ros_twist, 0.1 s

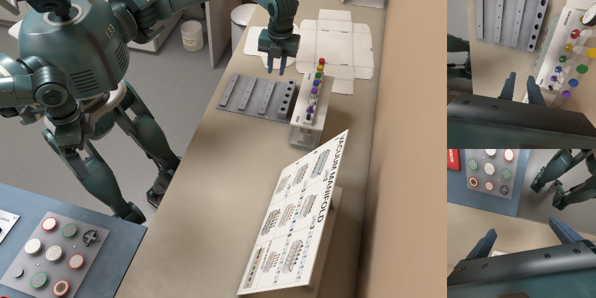R 300 -208 308, 0 -1 -100, -74 68 -1, 110. L 465 364 251, -1 0 -100, 94 35 -1, 25. Base. Camera 908 -399 992, -41 46 -79, 78 62 -4

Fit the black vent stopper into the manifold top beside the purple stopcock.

finished: true
